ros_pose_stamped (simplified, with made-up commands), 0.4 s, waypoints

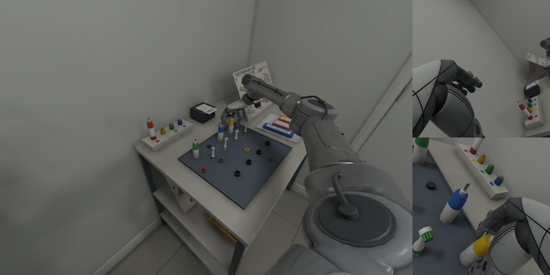R 703 -570 57, 1 2 -100, 66 75 2, 40, tips 14 23 134, 26 79 135, 7 79 135, -11 44 71. L 561 224 370, 42 -51 -75, -44 61 -66, 104, tips 9 10 133, 25 -112 135, 6 -113 135, -11 -113 131. Base. Head -32 37. Camera 129 -48 550, 67 -42 -61, -53 -85 0
right_pose: {position: {x: 0.7031, y: -0.5701, z: 0.0573}, orientation: {x: -0.356, y: -0.935, z: -0.011, w: 0.001}}
right_gripper: {position: 0.0398}
right_thumb: {thumb_x: 0.0140, thumb_y: 0.0228, thumb_z: 0.1343}
right_index: {index_x: 0.0257, index_y: 0.0789, index_z: 0.1354}
right_middle: {middle_x: 0.0067, middle_y: 0.0788, middle_z: 0.1353}
right_ring: {ring_x: -0.0107, ring_y: 0.0438, ring_z: 0.0708}
left_pose: {position: {x: 0.5611, y: 0.2243, z: 0.3695}, orientation: {x: -0.293, y: 0.889, z: -0.328, w: 0.127}}
left_gripper: {position: 0.1037}
left_thumb: {thumb_x: 0.0088, thumb_y: 0.0100, thumb_z: 0.1331}
left_index: {index_x: 0.0249, index_y: -0.1124, index_z: 0.1349}
left_middle: {middle_x: 0.0065, middle_y: -0.1126, middle_z: 0.1353}
left_ring: {ring_x: -0.0114, ring_y: -0.1132, ring_z: 0.1313}
base: {forward: 0.0000, left: 0.0000, turn_left: 0.000}
head: {pan: -0.560, tilt: 0.647}

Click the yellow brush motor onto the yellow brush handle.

right_pose: {position: {x: 0.7032, y: -0.5697, z: 0.0572}, orientation: {x: -0.356, y: -0.934, z: -0.010, w: 0.001}}
right_gripper: {position: 0.0289}
right_thumb: {thumb_x: 0.0150, thumb_y: 0.0288, thumb_z: 0.1343}
right_index: {index_x: 0.0257, index_y: 0.0739, index_z: 0.1354}
right_middle: {middle_x: 0.0067, middle_y: 0.0738, middle_z: 0.1353}
right_ring: {ring_x: -0.0108, ring_y: 0.0441, ring_z: 0.0705}
left_pose: {position: {x: 0.5613, y: 0.2244, z: 0.3694}, orientation: {x: -0.293, y: 0.889, z: -0.328, w: 0.127}}
left_thumb: {thumb_x: 0.0088, thumb_y: 0.0099, thumb_z: 0.1331}
left_index: {index_x: 0.0249, index_y: -0.1125, index_z: 0.1348}
head: {pan: -0.559, tilt: 0.647}
